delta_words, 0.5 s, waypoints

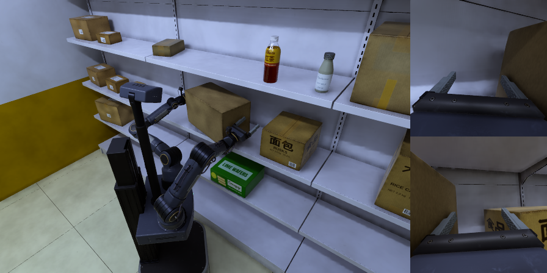R 226 744 1219, 77 -38 52, 55 -2 -83, 105. L -85 762 1681, 83 1 56, 56 1 -83, 105. Camera 1880, -3 56 83, 100 5 0

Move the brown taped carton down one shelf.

R left 1 down 5 away 127 ccw 13 tipleft 1 open 5 L left 75 down 3 away 32 ccw 13 tipright 1 open 5
